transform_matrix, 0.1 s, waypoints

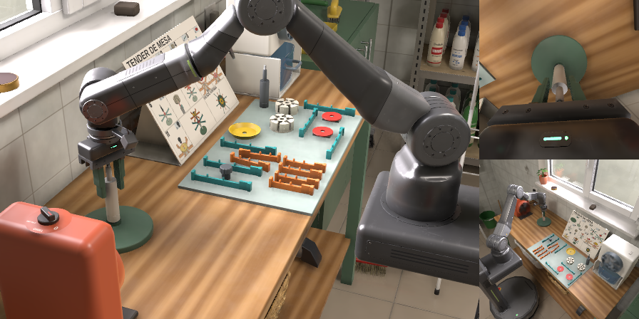R 684 215 114, 0 0 -100, 36 93 0, 38. Base. Camera 2 1255 859, 31 -82 -49, -94 -35 1
matrix: -0.935 0.355 0.003 0.684 0.355 0.935 0.004 0.215 -0.002 0.005 -1.000 0.114; gripper: 0.038
base: 0.000 0.000 0.000

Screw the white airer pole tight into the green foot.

matrix: -0.985 -0.170 0.002 0.683 -0.170 0.985 0.005 0.215 -0.002 0.005 -1.000 0.114
base: -0.001 -0.001 0.000
